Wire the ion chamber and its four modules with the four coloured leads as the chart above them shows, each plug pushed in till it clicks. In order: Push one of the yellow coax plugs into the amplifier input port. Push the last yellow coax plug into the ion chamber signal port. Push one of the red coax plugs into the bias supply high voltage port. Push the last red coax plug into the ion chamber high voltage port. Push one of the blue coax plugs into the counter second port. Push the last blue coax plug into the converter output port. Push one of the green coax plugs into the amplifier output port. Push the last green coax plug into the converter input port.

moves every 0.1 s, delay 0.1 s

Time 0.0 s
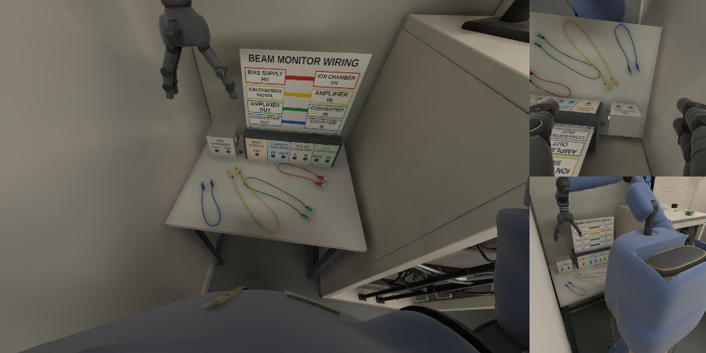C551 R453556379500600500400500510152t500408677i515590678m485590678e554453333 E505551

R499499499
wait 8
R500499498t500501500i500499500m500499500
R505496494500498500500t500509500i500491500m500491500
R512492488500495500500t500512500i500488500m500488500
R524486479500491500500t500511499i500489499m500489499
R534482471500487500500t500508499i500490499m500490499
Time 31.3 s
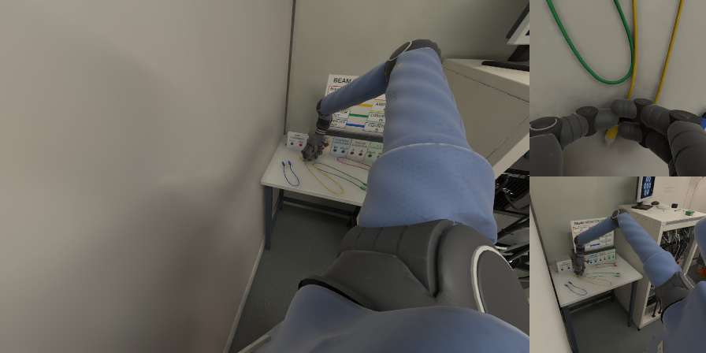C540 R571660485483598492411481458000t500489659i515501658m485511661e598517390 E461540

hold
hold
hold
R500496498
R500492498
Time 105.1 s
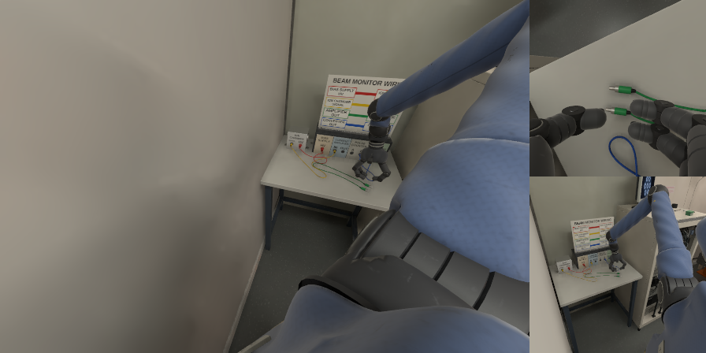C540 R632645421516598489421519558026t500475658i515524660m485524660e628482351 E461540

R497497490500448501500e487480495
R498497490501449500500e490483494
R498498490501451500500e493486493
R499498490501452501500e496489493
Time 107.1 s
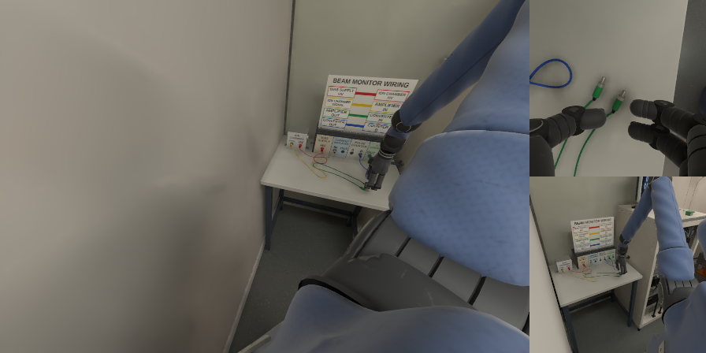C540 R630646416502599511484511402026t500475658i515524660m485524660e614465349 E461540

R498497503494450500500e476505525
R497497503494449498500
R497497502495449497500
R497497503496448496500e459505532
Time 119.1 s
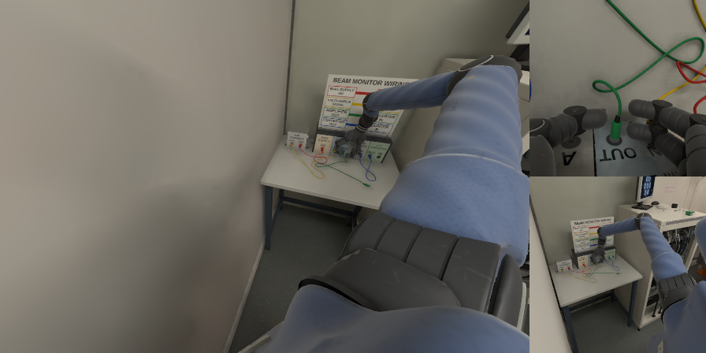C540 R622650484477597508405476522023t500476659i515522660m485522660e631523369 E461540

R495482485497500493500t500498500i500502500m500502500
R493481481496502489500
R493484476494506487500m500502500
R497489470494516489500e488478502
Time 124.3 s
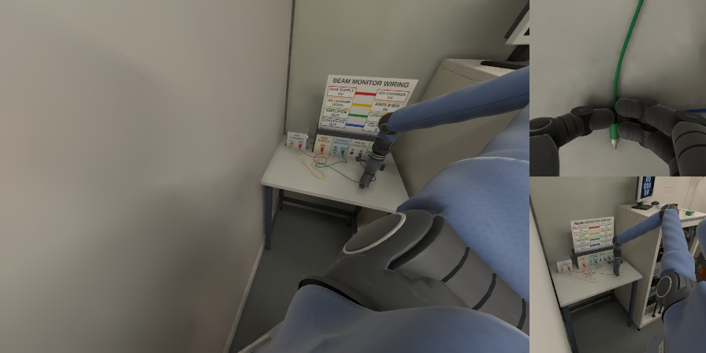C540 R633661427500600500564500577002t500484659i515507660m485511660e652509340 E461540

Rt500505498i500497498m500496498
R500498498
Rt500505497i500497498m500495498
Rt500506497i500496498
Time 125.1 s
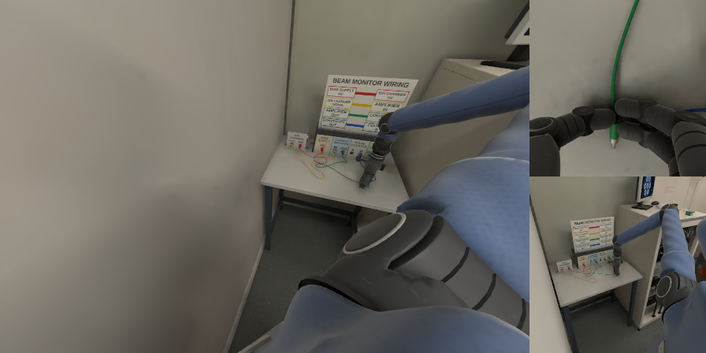C540 R633661427500600500564500577000t500486659i515506659m485511660e652509339 E461540

R500494499m500492496
R500487499500498500500t500509495i500495497
R502477500500495500500i500494497m500491496
R507470505501487499500
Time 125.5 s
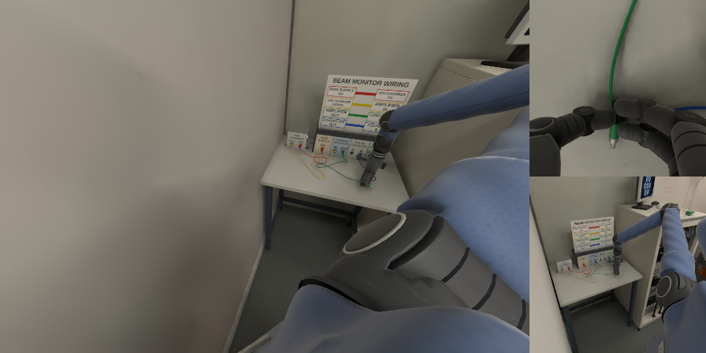C540 R634656427500600500561500579000t500486659i515505659m485511660e652505338 E461540

R515468512502473497500t500509495
R521471518504462497500t500510494i500494497m500491496
R524480519505457497500t500511493i500493496m500490495e489483504
R525486520505456498500t500509494i500495497m500491496e489486506
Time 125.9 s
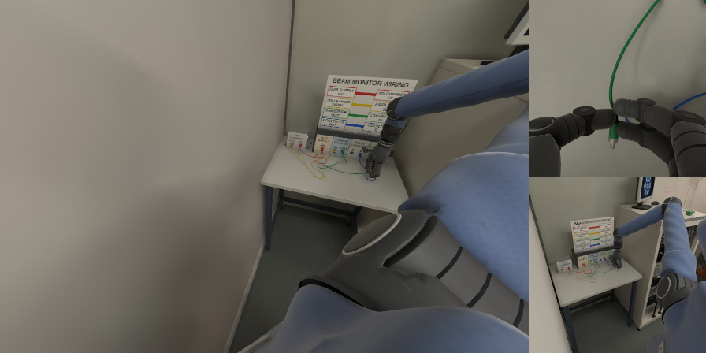C540 R641645434503600505521495598000t500486659i515504659m485510660e649498337 E461540

R526492521506455499500t500509495e492493507
R526496521507454500500t500507496i500497498m500494497e495499507
R527499520507454501500t500504498i500499500m500496499e495504510
R527499521507453502500
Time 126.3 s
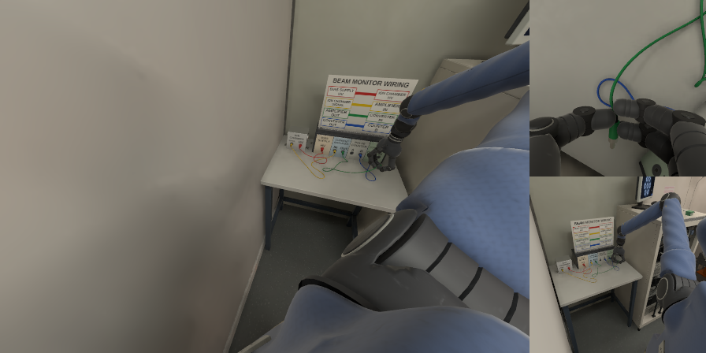C540 R654643445496599514445486582000t500486659i515504659m485510660e644492340 E461540

R527500522507454503500
R527503522506456503500
R525507522505462503500
R517513521503476502500
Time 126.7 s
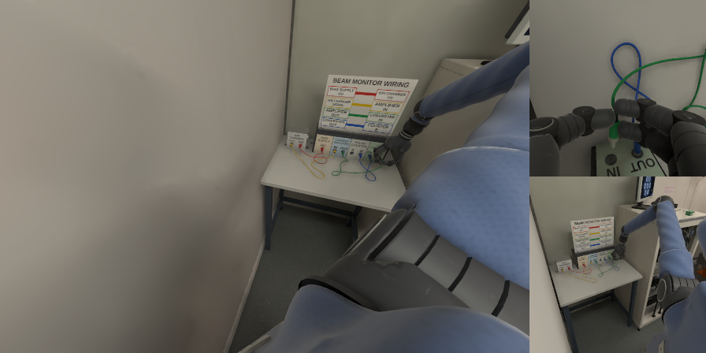C540 R664644454482597514409478536000t500486659i515505660m485511661e642497346 E461540

R511515517502488501500
R505511511
R502505504
R501501500
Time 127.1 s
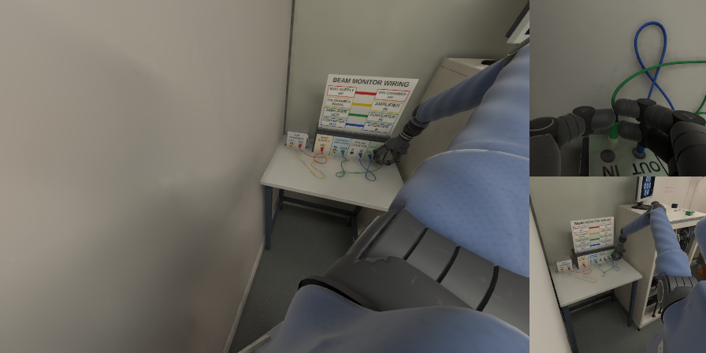C540 R668650461478597512405476519000t500486659i515505660m485511661e640509355 E461540

hold
hold
hold
hold
hold
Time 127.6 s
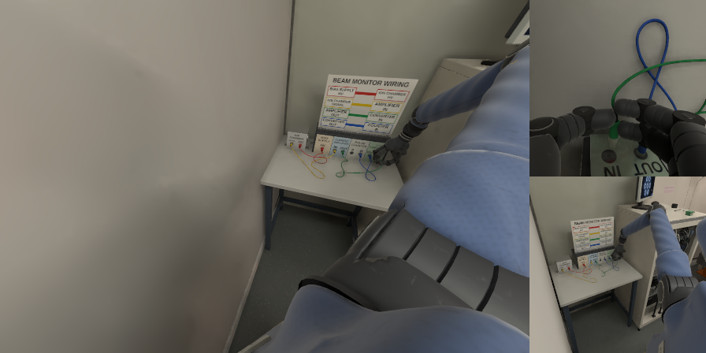C540 R668651462478597513405476519000t500486659i515505660m485511661e641509355 E461540

R498497499
hold
hold
R500498502498501500500
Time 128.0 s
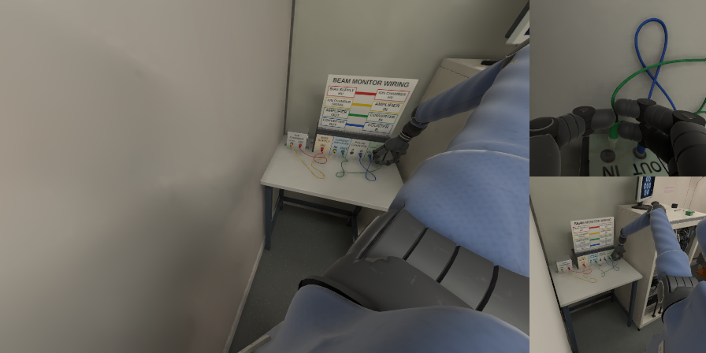C540 R668650462479597513405476519000t500486659i515505660m485511661e640509355 E461540

R502498505497503501500
R502499507496504501500
R501499506496503501500
R501498503498502501500
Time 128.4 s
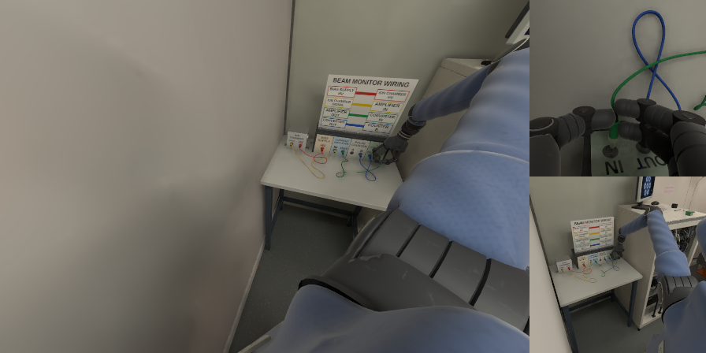C540 R669650465478597509406476525000t500486659i515505660m485511661e639513359 E461540

R501497501
R500497501
R500497502
R500498503
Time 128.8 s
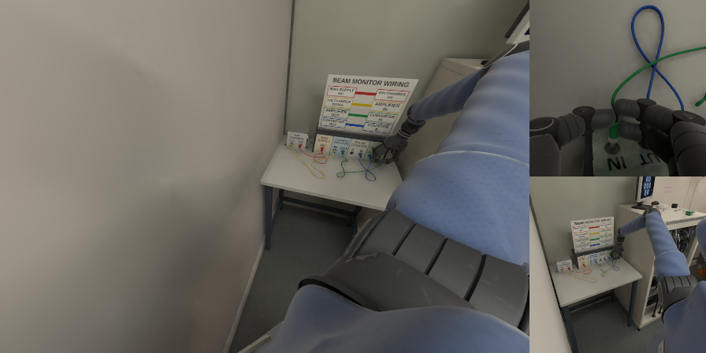C540 R669650466477597508407476526000t500486659i515505660m485511661e638515361 E461540

R501499503
R502498504
R502497506
R502497506
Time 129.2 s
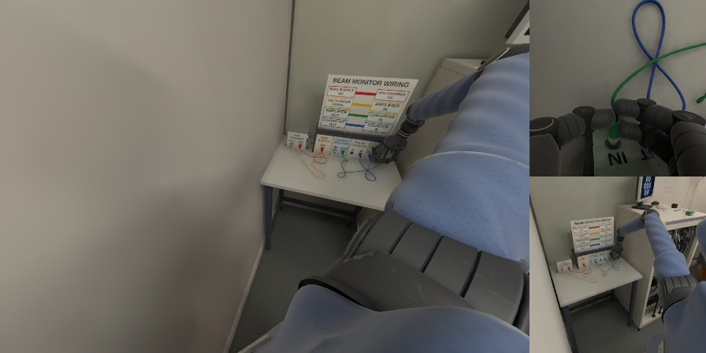C540 R670651468477597508407476526000t500486660i515504660m485511661e637518363 E461540

R501497507m500495498
R501498504t500505497
hold
R500498500
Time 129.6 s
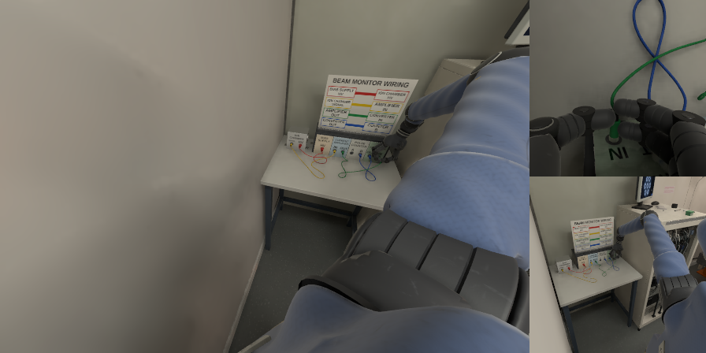C540 R671651470477597508407476526000t500486660i515504660m485511661e636519364 E461540

R499498497t500506496i500497498m500494497
hold
R499497497
Rt500507496i500496498m500493497
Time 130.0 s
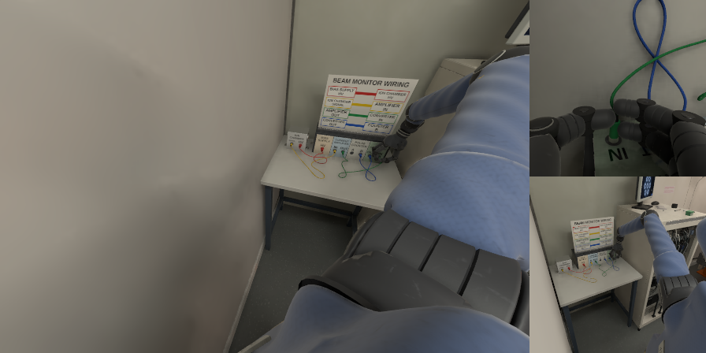C540 R670651469477597509407476526000t500486659i515504660m485511661e637518363 E461540

hold
Rt500508496
R498498498t500504497i500502499m500497498
Rt500497498i500511500m500505499
R499498498t500492499i500517500m500510499
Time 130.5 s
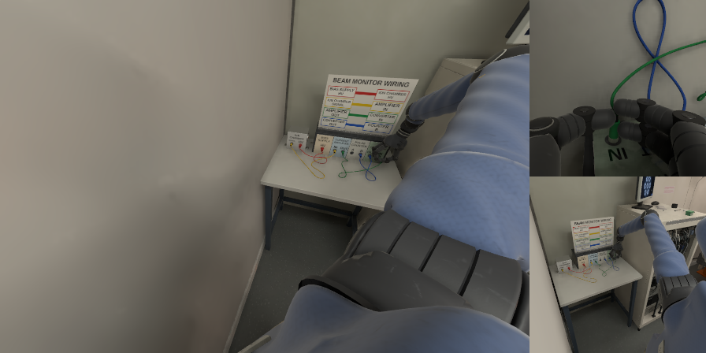C540 R670650469477597508407476526002t500485659i515507659m485512660e636518363 E461540

Rt500491500i500515501m500511500
Rm500507501
hold
Ri500501500
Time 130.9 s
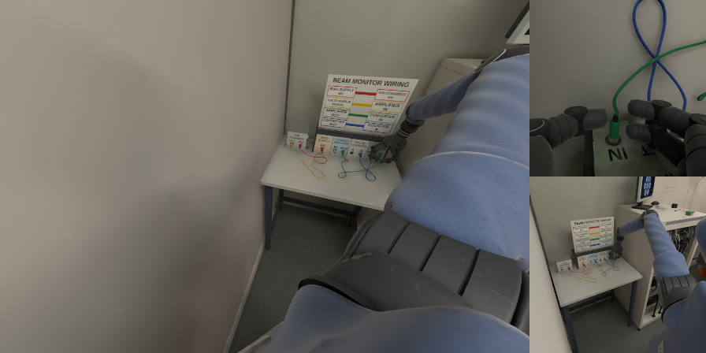C540 R670651469477597508407476526022t500477659i515522660m485521660e636518363 E461540

R499497497
R499494497t500501500
R498490496500500499500
R496485492499500496500
R494482488498500493500t500498500i500502500m500503500
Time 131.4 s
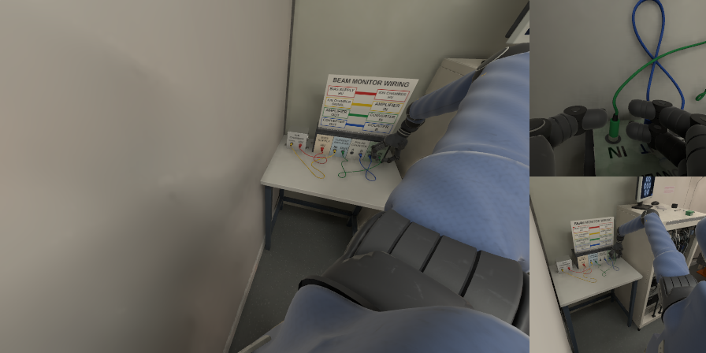C540 R670649468478597508406476526022t500477659i515522660m485521660e636516362 E461540

R492480484496500490500e480473508
R488482482495500487500t500498500i500502500
R480482487498500488500
R471480494501500491500
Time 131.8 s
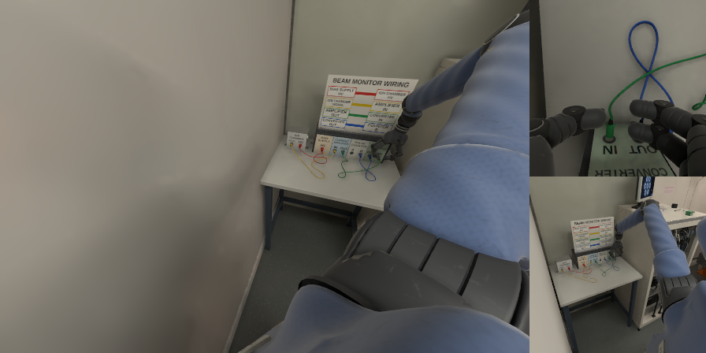C540 R667642463492600504404492527026t500475659i515523660m485524660e629501363 E461540

R461477502504501494500
R453476507506501496500
R450475510507501498500
R449474511508501498500e491483495
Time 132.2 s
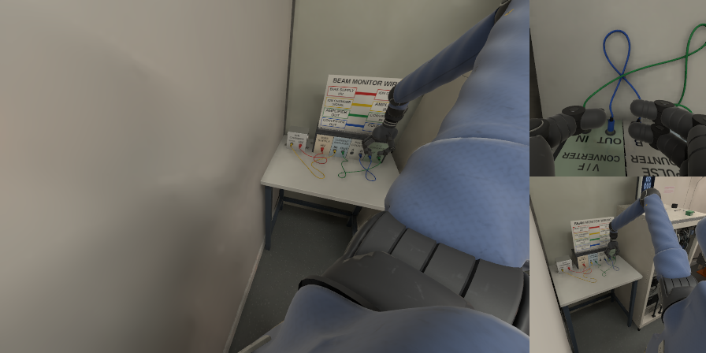C540 R651633463503600509404501528027t500475659i515524660m485524660e624486359 E461540

R449475510508500498500e490484496
R450475510508500498500e491487497
R450475510508501498500e491489499
R451476510508501498500e489489501
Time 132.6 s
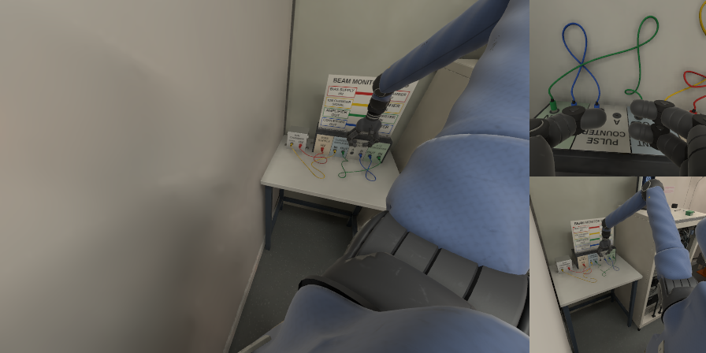C540 R629623469507597521404501529027t500475659i515524660m485524660e619476355 E461540

R452476510508500498500e488490502
R455478509507500499500e488493503
R466483506506501499500
R479489503504500499500
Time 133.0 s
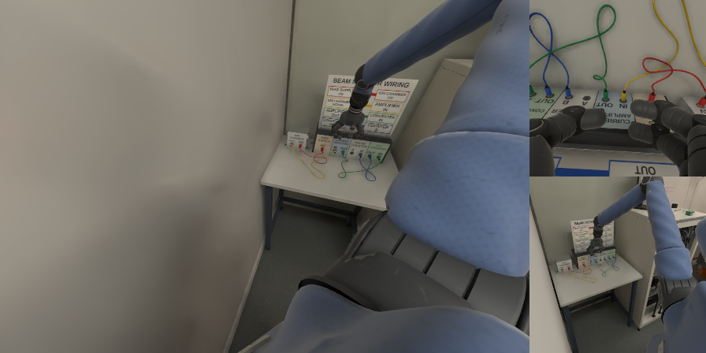C540 R608613475511594532405501530027t500475659i515524660m485524660e613469354 E461540

R491494501
R498497499
hold
hold
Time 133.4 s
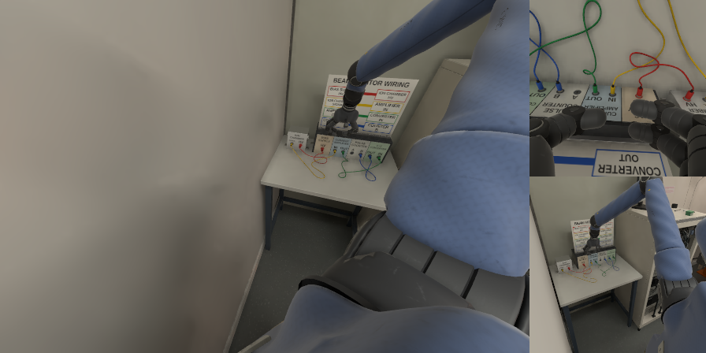C540 R602610476512593536405501531027t500475659i515524660m485524660e611468354 E461540

hold
hold
R500498498
hold
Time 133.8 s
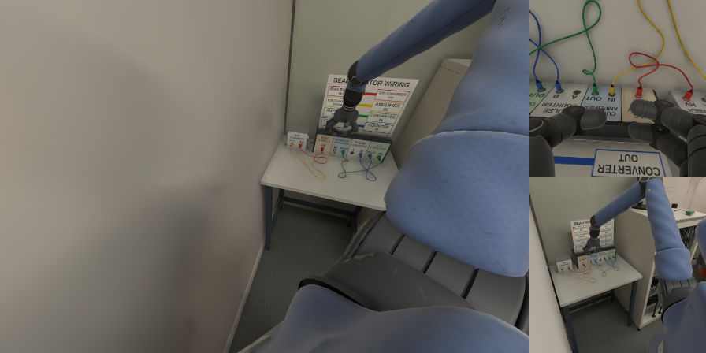C540 R602610476512593536405501530027t500475659i515524660m485524660e611468354 E461540

R500498498
hold
hold
hold
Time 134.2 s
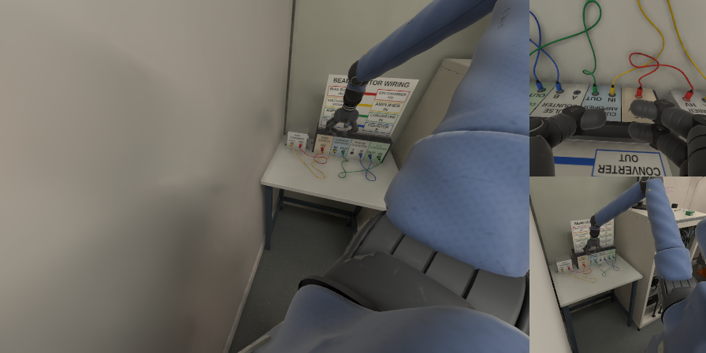C540 R602610476512593536405500530027t500475659i515524660m485524660e611468354 E461540

done
